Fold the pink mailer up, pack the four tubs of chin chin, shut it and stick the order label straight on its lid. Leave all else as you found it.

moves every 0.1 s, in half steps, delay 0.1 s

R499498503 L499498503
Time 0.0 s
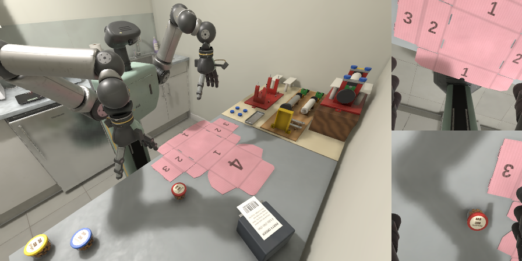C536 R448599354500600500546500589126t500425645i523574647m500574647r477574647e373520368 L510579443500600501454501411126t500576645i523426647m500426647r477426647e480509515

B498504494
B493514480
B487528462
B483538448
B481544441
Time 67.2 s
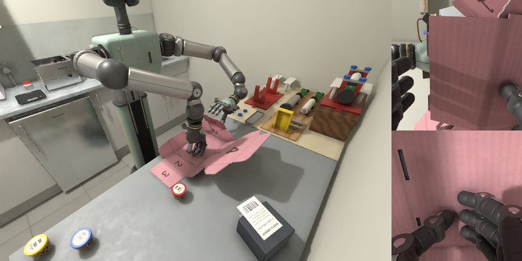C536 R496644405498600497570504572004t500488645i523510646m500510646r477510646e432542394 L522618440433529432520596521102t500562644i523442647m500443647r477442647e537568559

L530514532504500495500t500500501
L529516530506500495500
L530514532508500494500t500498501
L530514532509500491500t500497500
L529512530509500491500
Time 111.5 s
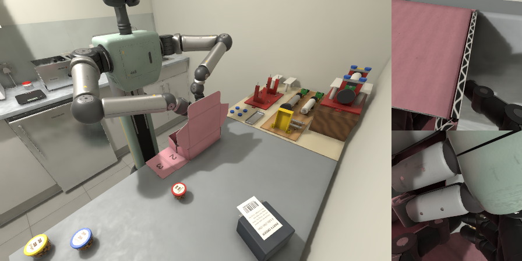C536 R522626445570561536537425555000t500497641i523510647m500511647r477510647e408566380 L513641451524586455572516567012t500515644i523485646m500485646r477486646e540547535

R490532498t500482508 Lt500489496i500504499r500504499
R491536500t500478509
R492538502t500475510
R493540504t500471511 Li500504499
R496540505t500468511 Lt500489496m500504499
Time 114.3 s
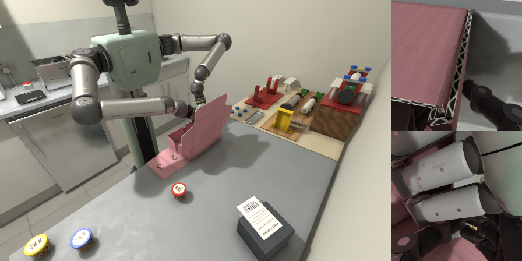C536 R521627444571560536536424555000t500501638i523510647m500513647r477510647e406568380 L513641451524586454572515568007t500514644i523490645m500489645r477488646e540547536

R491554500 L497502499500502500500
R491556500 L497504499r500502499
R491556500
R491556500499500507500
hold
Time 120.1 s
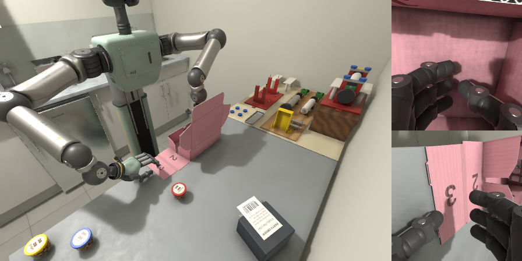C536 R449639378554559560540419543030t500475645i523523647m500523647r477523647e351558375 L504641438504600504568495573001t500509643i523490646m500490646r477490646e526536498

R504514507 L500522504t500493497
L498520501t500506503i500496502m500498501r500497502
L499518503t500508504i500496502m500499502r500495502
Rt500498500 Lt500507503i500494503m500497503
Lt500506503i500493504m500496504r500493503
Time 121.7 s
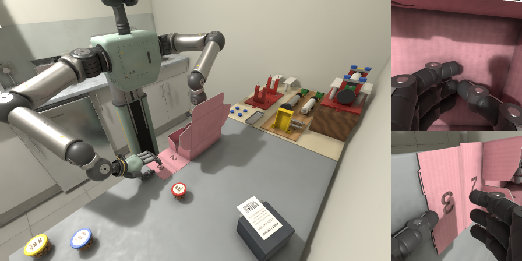C536 R450639382556559558541419542037t500469646i523523647m500523647r477523647e350560376 L503644438504600503568495573000t500509644i523494645m500494645r477493645e525539496

R512480514t500509499 Lt500511505i500482506m500486506r500486505
R515480517t500511499 Li500482506m500485506
R516480519t500513498e503492496 Lt500512505i500481506r500486505
R517480520t500515498 Lt500513505m500484506r500485505
R520482521t500516497 Li500480506m500483506
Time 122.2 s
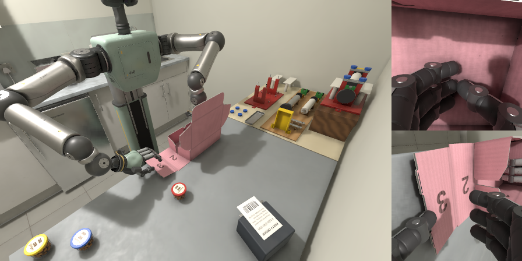C536 R451634382556559557542420542038t500468646i523523647m500523647r477523647e348557376 L503644438505600504568494573000t500509644i523493645m500494646r477492646e526539497

R522484525t500517497 Lt500514505m500482506r500484506
R523486526t500516497 Li500479507
R526490527 Lt500515505m500481506
R522494525 Li500479506r500483505
R516494519t500497502 Lt500514504i500479506m500481505
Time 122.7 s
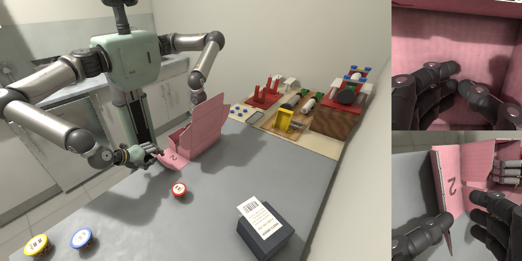C536 R454629386556559558541419542016t500489641i523523647m500523647r477523647e348556376 L504644439504600503568495573001t500511645i523492646m500492646r477491647e526539497

R514494513t500492504 L500538504i500479506m500481505
R509498509t500488505
Rt500486505 Lt500512503
R505504504t500484505 Lt500511503i500479506m500482505
Rt500482505
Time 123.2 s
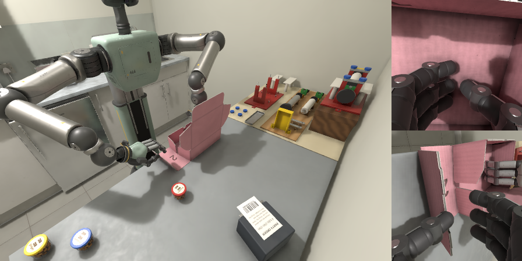C536 R456627387557558559540418542018t500487642i523523647m500523647r477523647e349556376 L504643439504600503568495573005t500513645i523490646m500491646r477490647e526539497

Rt500481505 Lt500509502m500481505
Rt500480505 Lt500508502
Rt500479505 Lt500507502
Rt500479505 Lt500505502
Rt500479504 Lt500499500i500493503m500494502r500496502
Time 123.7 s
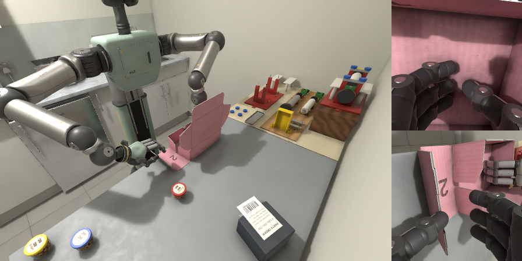C536 R455627387557558559540418542024t500481643i523523647m500523647r477523647e348556376 L504643439504600503568495573007t500515646i523490646m500490646r477490646e526539497

Rt500478504 Lt500493498i500500501m500501500r500501500
Lt500490496i500503499m500503499r500503499
Rt500479504 Lt500489496i500503499m500504499r500504499
Lt500486495i500504499m500504499r500505499
Rt500481504 Lt500485494i500504499m500505499r500505499
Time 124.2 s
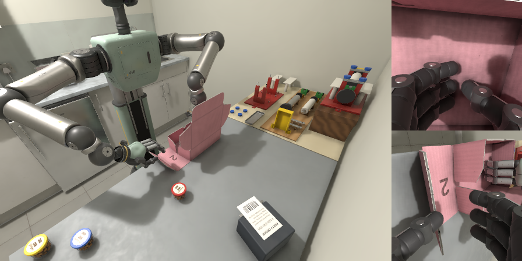C536 R455626386557558558540419542030t500475644i523523647m500523647r477523647e348556376 L503644438505600504568494573003t500514644i523493645m500493645r477493645e525539496

Rt500482504 Lt500485494i500504499r500504499
R505514506t500479503i500504500m500504500r500504500 L499532503r500502499
R487514489t500475503i500507500m500507500r500507500 L500524504t500490497m500501500e499504498
R473518474502498499500t500476502 L499516503e499502498
R473534474498500501500 Lt500492498i500499501r500499501
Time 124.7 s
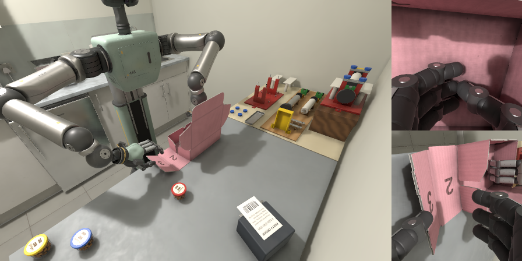C536 R452628384556559559541419542051t500458647i523527647m500527647r477527647e347555376 L504644439505600504568494573000t500508642i523498643m500495644r477497644e525538496

R477544478497500504500t500493498i500504500m500504500r500504500
R489546492496500505500t500506498i500500499m500500499r500500499 Lt500495499i500498501m500501501r500498501
R505536504494500505500t500503499i500503500m500503500r500503500 Lt500496499
R511520512494500505500t500505499 Lt500497499i500497501m500500501r500497501
R513506516t500503500i500505500m500505500r500505500 Lt500498500r500497501
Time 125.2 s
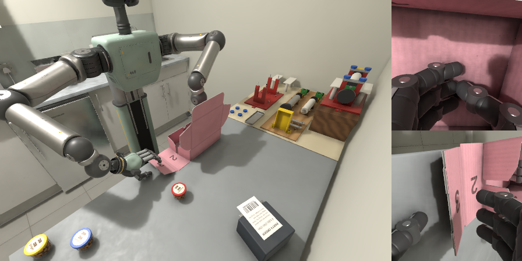C536 R449637381554563556544422545055t500458645i523531646m500531646r477531646e349557376 L504644439505600504568494573000t500508642i523497644m500494644r477497644e525538496

R511492512506500495500t500505500 Lt500499500i500496501m500499501
R505482506513500486500 Li500496502m500499502
R503478501519500481500i500501500m500501500 Lr500497502
R505480504521500480500 Lr500497501
R511488512515500485500 Lt500498500i500497501m500499501
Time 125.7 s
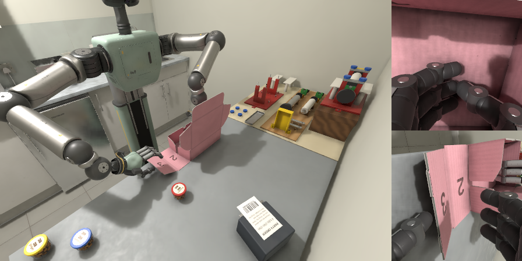C536 R451634383559551562536414537054t500463645i523535646m500535646r477535646e348559376 L504644439505600504568494573000t500508642i523496644m500495644r477496644e525538496

R517492520508500494500t500498500i500503500m500503500r500503500
R523496526504500498500t500496500i500504500m500504500r500504500
R526500529501500497500t500497500i500502500m500502500r500502500
R529500530t500494500i500504500m500504500r500504500 Li500498501r500498501
R530500532t500496500i500502500m500502500r500502500 Lt500497499r500499501
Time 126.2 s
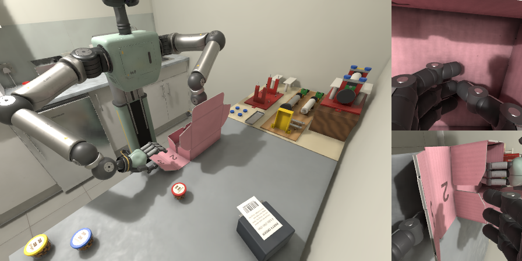C536 R457633389562544565531410532060t500460645i523538646m500538646r477538646e349562376 L504644439505600504568494573000t500508642i523496644m500495644r477495644e525538496

R530496532t500493500i500505500m500505500r500505500e514502497 Li500499501m500500501
R526490529502500499500t500492500i500507500m500507500r500507500e513498495
R523482526505500497500t500493500
R521478523506500495500t500497500i500503500m500503500r500502500 Lt500496499
R520474521509500491500t500497500i500504500m500504500r500504500
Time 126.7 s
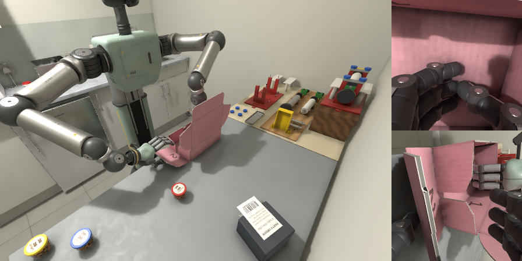C536 R463630396562542566530409530080t500448645i523545646m500545646r477545646e351562375 L504644439505600504568494573000t500509642i523496644m500495644r477496644e525538496

R520470521511500487500t500499500r500503500
R519470519515500485500t500497500i500506500m500506500r500506500
R516468519519500484500t500502500i500502500m500502500r500502500
R515470517523500479500t500500501i500504500m500504500r500505500
R515474515526502475500t500497500i500506500m500506500r500507500
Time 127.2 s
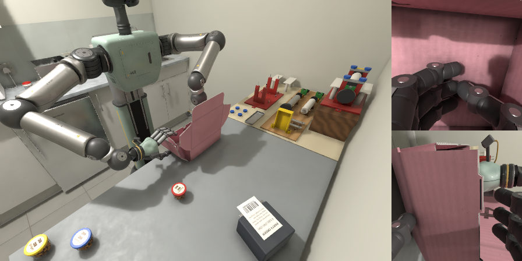C536 R468621401567525570517403517089t500443644i523550646m500550646r477549647e351566376 L504644439505600504568494573000t500509642i523496644m500495644r477496644e525538496

R515480517527502474500i500506500m500506500r500506500
R516488519526500475500
R511494512515500485500
Rt500502501
hold
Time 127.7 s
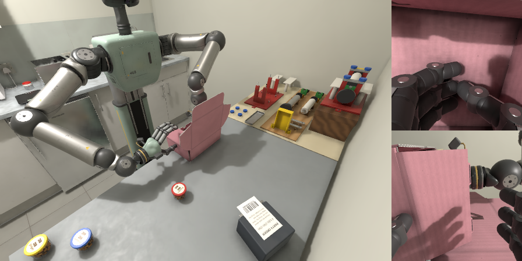C536 R471617404569499572500400499099t500439644i523555647m500555646r477555647e353576379 L504644439505600504568494573000t500509642i523496644m500495644r477496644e525538496

R502500504t500503501
R502502504t500506501i500498500m500498500r500498500
R502508504t500508501i500495500m500495500r500495500
R504514503501500497500i500495500m500495500
R504518503t500505500i500495500m500495500r500495500
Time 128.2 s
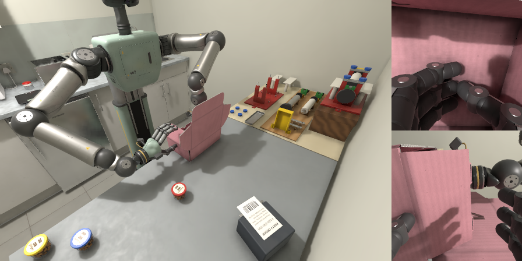C536 R471618404569499572499400499092t500443645i523553646m500553646r477553647e353576379 L504644439505600504568494573000t500509642i523496644m500495644r477496644e525538496

R501518502t500503500i500495500m500495500r500495500
R502518504t500502500
R505516504498500501500t500504500i500496500m500496500r500496500
R505514504496500505500t500507500i500495500m500495500r500495500
R505512504493500508500t500509500i500495500m500495500r500495500
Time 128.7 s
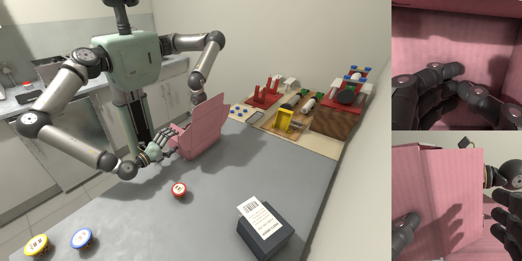C536 R472623404569499572499400500080t500449645i523547646m500547646r477547647e355579379 L504644439505600504568494573000t500509642i523496644m500495644r477496644e525538496

R505510506489500510500t500509500i500495500m500495500r500495500
R505510506489500510500t500502500i500495500m500495500r500495500
R506510508489500510500t500501500
R509508509486500512500t500503500i500497500m500497500r500497500
R510504511481500519500t500504500
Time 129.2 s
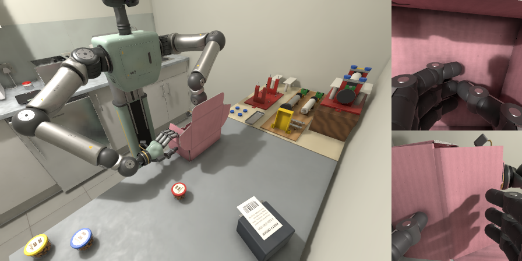C536 R473627405569513572509401509065t500457645i523540646m500540646r477540647e355575378 L504644439505600504568494573000t500509642i523496644m500495644r477496644e525538496

R510502511476500524500t500510499i500496500m500496500r500496500
R511502512473500526500t500515498i500492499m500492499r500492499
R510502511473500526500t500499500i500500501m500500501r500499500e520460487
R510502511473500526500i500502500m500502500
R510502511473500526500t500494501i500501500m500501500r500501500
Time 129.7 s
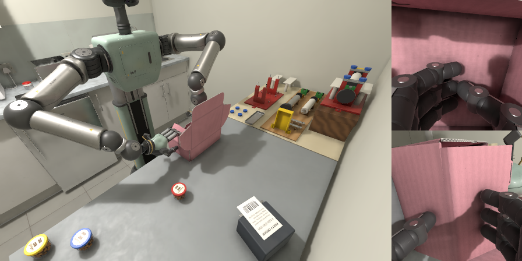C536 R475628408563544565530410531053t500465644i523536647m500536647r477536646e358566375 L504644439505600504568494573000t500509642i523496644m500495644r477496644e525538496

R509504513471500526500t500498500
R508506511470500525500t500503500i500498500m500498500r500498500
R508508511468500521500t500503500i500499500m500499500r500499500
R506510511466502518500t500506499i500497500m500498500r500497500
R504512512465502516500m500498500r500498500
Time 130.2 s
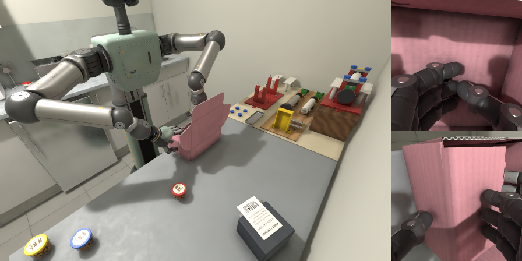C536 R477630410550572548548431554055t500463645i523536646m500536646r477536646e366558372 L504644439505600504568494573000t500509642i523496644m500495644r477496644e525538496

R505512509466502518500
R505512509467504519500t500504500i500496500m500496500r500497500e564474498
R505516509469504518500i500496500r500497500e568470501
R503520505470504520500t500504500i500496500m500497500r500497500e573478505
R504520503473504521500t500503500i500496500m500497500r500497500
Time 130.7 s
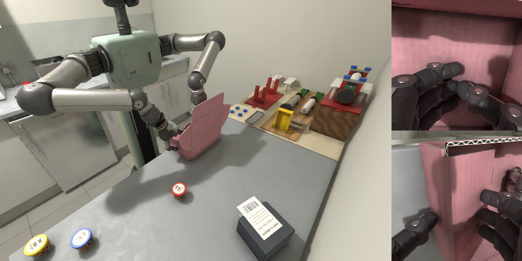C536 R477634411538590522559458569045t500469644i523534646m500532646r477532646e380551372 L504644439505600504568494573000t500509642i523496644m500495644r477496644e525538496

R503520501477504521500t500503500i500495500m500497500r500497500
R502522499479504520500t500503500m500497500r500497500
R500520500481504516500t500503500i500496500m500497500r500497500
R499518498486502512500t500503500i500496500m500497500r500497500
R498516496489502510500t500503500i500496500m500497500r500497500
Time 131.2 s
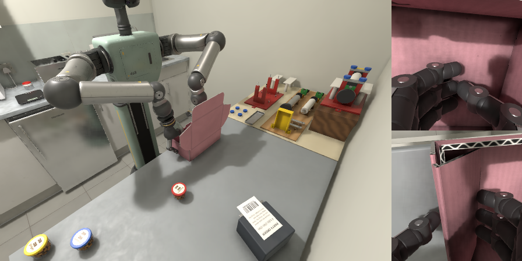C536 R477640411522598502567483573038t500473644i523530646m500529646r477528646e399548375 L504644439504600504568494573000t500508642i523496644m500495644r477496644e525538496

R498512496491502509500t500503500i500496500m500497500r500497500
R497508499492502506500t500504500i500495500m500496500r500497500
R497506499494500505500t500504499i500495500m500496499r500496499
R496504497496500505500t500505498i500494499m500495499r500496499
R496504497496500505500t500505498i500494499m500495499r500495499
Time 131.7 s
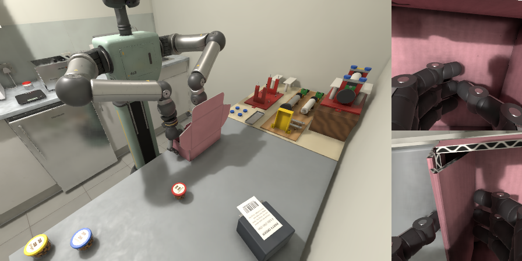C536 R477642410516599495568493573030t500478644i523527646m500526646r477525646e406548377 L504644439504600503568494573000t500508642i523496644m500495644r477496644e525538496

R495506496496502505500t500505499i500494499m500495499
R495504496496502505500t500505499i500494499m500494499r500495499
R495504496496500505500t500505499i500493499m500494499r500495499e518490509
R495504496496500505500t500505499i500492499m500493499r500494499e518484509
Rt500505499i500492499m500493499r500493499
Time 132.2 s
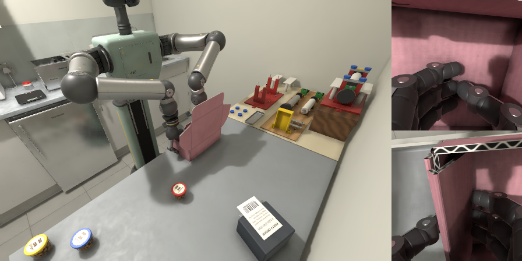C536 R476642410512599492569498572023t500483642i523524646m500523646r477522646e410546379 L504644439504600503568495573000t500508642i523496644m500495644r477496644e525538496

Rt500506499i500492499m500492499r500493499
Rt500507498i500491498m500492498r500492498
Rt500508497i500491498m500491498r500492498
Rt500509497i500490498m500491498r500491498
Rt500509497m500491498
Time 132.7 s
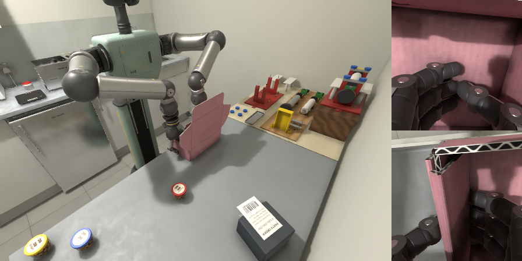C536 R476643409511599491569499572017t500485642i523521646m500520646r477519646e411545380 L504644439504600503568494573000t500508642i523496644m500495644r477496644e525538496

Rt500510496i500490497m500491497r500491497
Rt500511496i500490497m500490497r500490497
Rt500512496i500489497m500489497
Rr500489497
Rt500513495i500489497m500489497
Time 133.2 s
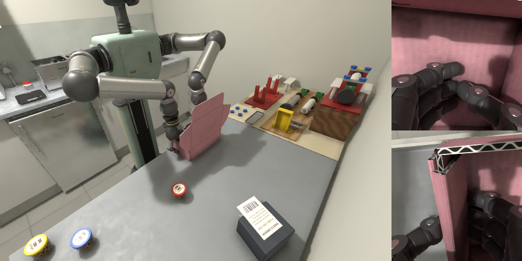C536 R476643409511599491569499572013t500487642i523519646m500518646r477517646e411545380 L504644439504600504568494573000t500508642i523496644m500495644r477496644e525538496

Rt500514494i500488496m500488496r500488496
R500498500
R500496500t500516493i500487495m500487495r500487495
hold
Rt500517492i500486495m500487495r500487495
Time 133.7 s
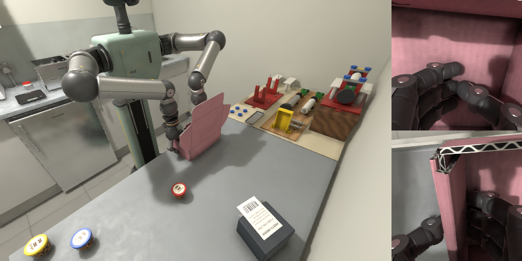C536 R476643409511599491569499572011t500488642i523517646m500517646r477516646e411545379 L504644439504600504568494573000t500508642i523496644m500495644r477496644e525538496

hold
Rt500518491i500486495m500486495r500486495
Rt500519491i500486495m500486495
Rt500520490i500485494m500485494r500485494
hold
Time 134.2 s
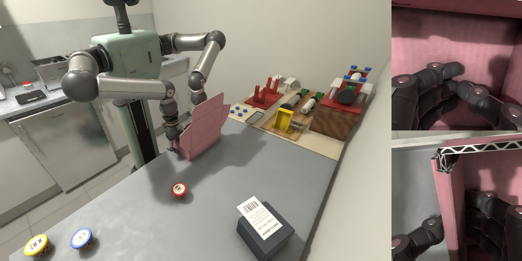C536 R476643409511599491569499572009t500488642i523516646m500515646r477515646e411545379 L504644439504600504568494573000t500508642i523496644m500495644r477496644e525538496

Rt500521489i500485494m500485494r500485494
Rt500522489i500484494m500484494r500484494
Rt500523488
R501494502
R502492504
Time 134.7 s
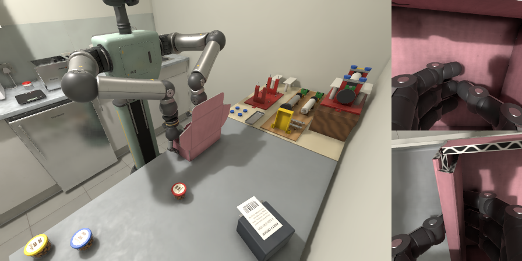C536 R476643409511599491569499572007t500489642i523514646m500514646r477514646e411545379 L504644439505600504568494573000t500508642i523496644m500495644r477496644e525538496

hold
Ri500485493m500485493r500484493
hold
L499516503m500499501
R500496504498500496500t500517492i500488495m500488495r500487494 L499486503t500498500i500497501m500498501r500497501
R499494503496498488500t500513494i500490496m500490496r500489495 L498446501t500503501i500493502m500494502r500493502
R496496502494498485500t500510496i500492497m500491496r500491496 L497424499490502503500t500507502i500491502m500493502r500491502
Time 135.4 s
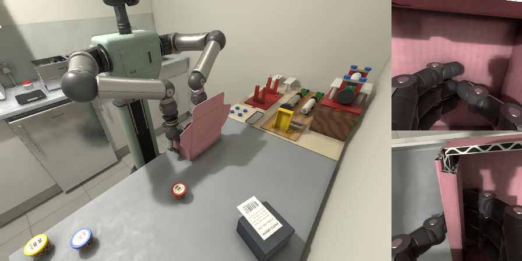C536 R476642409512599490569499572006t500490642i523514646m500514646r477514646e410545379 L504643439504600504568494573000t500508643i523495644m500493645r477495645e525537496

R493498504494498485500t500508497i500493497m500492496 L496428502480502508500t500508502i500492502m500493501r500492501
R494498505494498485500t500507498m500493497r500492496 L498440501471502513500m500495501r500495501
R497498504494498485500t500506498i500493497r500493497 L501450497467504515500t500502501i500499500m500500501r500500501
R498500501495498487500i500494498m500494498 L497458490470502516500t500499500i500501500m500501500r500501500
R498500501495498487500r500494498 L488466481470500516500t500497499m500502499e522508563
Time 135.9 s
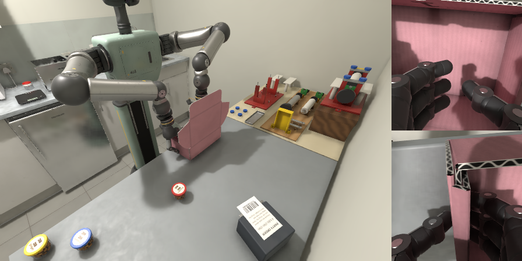C536 R476641409526595486567493574008t500489643i523514646m500514646r477513646e404546377 L503626438495599484570515570012t500515645i523486646m500486647r477486647e533531514

R496500500494498485500r500495498 L478474471467500515500t500499501m500502500r500502500
R494498501493498483500i500495498m500495498e477504491 L472480463467500515500t500499500m500501500r500501500
R496498502494498485500t500508497i500494498m500494498r500493498 L469486458469500514500t500496498i500502499m500503499r500503499
R498500501494498485500 L469490458470500516500t500498500i500501500m500502500r500502500
R496500502494496485500r500494498 L469490458468498517500t500499500m500501500r500501500
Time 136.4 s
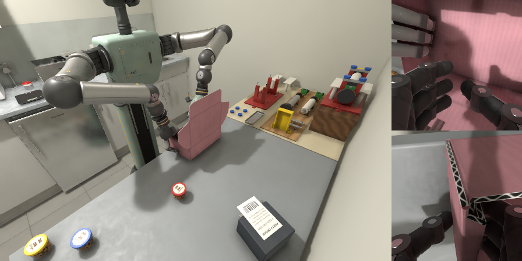C536 R476641409539590482565487575008t500488643i523514646m500514646r477513646e398548375 L497619428482588456566544561007t500513644i523488646m500488646r477488646e538536526

R496498502494498485500 L470488455467498515500t500495498i500502499m500502499r500502499
R496498502496498488500 L468490456467500515500t500500501i500501500m500501500r500501500
L468492456469500514500t500499500
L464502449475498513500t500496499i500502500m500502500r500502500e494546480
L458514436484498508500t500501501i500500501m500500501r500500501e489536449
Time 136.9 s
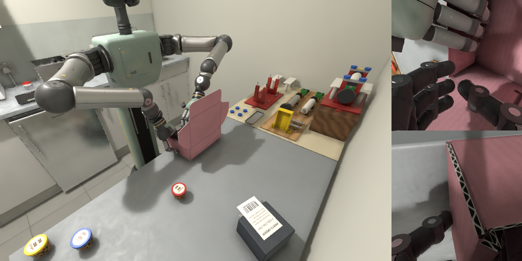C536 R475641409548585480562484577008t500488643i523514646m500514646r477513646e392551373 L488616415470568433557569545003t500511644i523489646m500490646r477490646e540549531

L463522442492500502500i500501501
L472526458r500499500
L484522477
L493526495
L499516503
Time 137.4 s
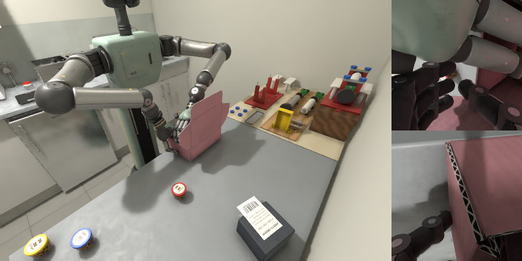C536 R475641409548585480561484577008t500487644i523514646m500513646r477513646e392551373 L479621401468562428554574540003t500511645i523490647m500490647r477490646e537556519

L500508504
hold
Lt500503501
Lt500504501
L498506505
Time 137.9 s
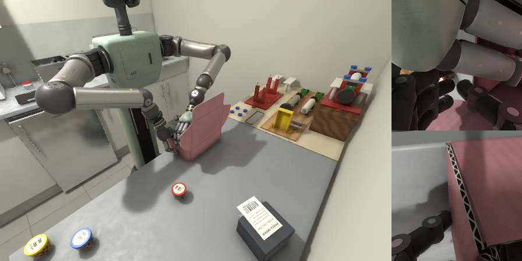C536 R475642409548585480561484577008t500487644i523514646m500513646r477512646e392551373 L480623401468562428554574540001t500509644i523490647m500490647r477490646e536558519

Rt500510495i500496499 L499512507t500505502
L500516509
L503520510t500507503
L503522510t500510503
L503526510t500512504
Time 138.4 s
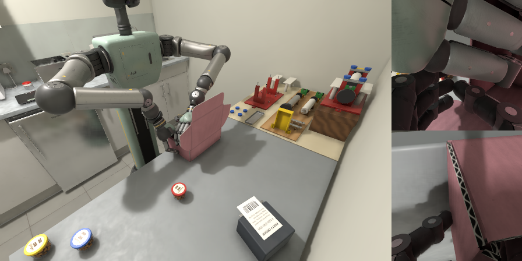C536 R475642409548585479561484577008t500488644i523514646m500513646r477512646e392551373 L480625402468561427554575539000t500504642i523490647m500490647r477490646e536559519

Rt500510496i500496499 L501530511t500515505
L502532512t500518507m500501499
Ri500498500m500497499 L502534512t500521509
L499538512t500524510
Rt500510496 L498540510t500528510
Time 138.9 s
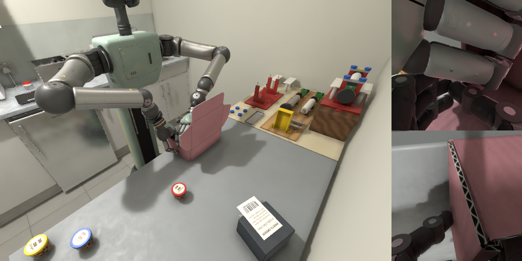C536 R475641409549585479561484577006t500488644i523512646m500512646r477511646e392551373 L481627402468560427554575538000t500500639i523490647m500487647r477490646e537561520

L498542510t500531511
L498542510t500535512
Rt500511495 L497544511t500538512
R501498502500500500500i500497499 Lt500541513
L497544511t500544513
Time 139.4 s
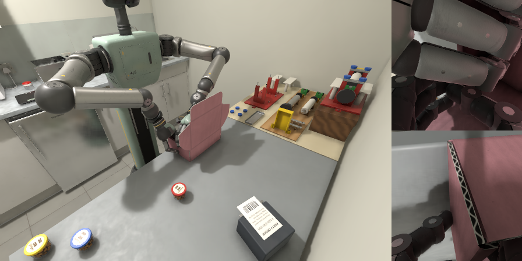C536 R475641409549585479562484577006t500488644i523512646m500511646r477511646e392551373 L481627402468559426554575538000t500498637i523490647m500487648r477490646e536562521

Lt500547513
Lt500549513
hold
L497526508t500549512
L498502505t500549512
L500482504e500480496
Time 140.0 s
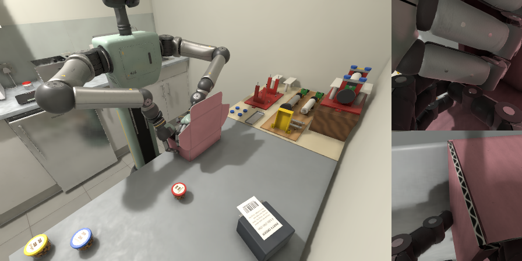C536 R475641409548585479562484577006t500488644i523511646m500511646r477511646e392551373 L481626402468560426554575538000t500501639i523490647m500487647r477490646e537561521

L505468506e503472501
Rm500495499r500493498 L516460530504500500500e510464524
Rt500509496i500496498m500494498 L527454565507500501500i500499499m500499500r500499500e517458554
R506496495 L536448583508502498500t500499498i500495499m500496500r500495500
R523496484i500495498 L543454586511502494500t500482496i500492500m500492500r500492500
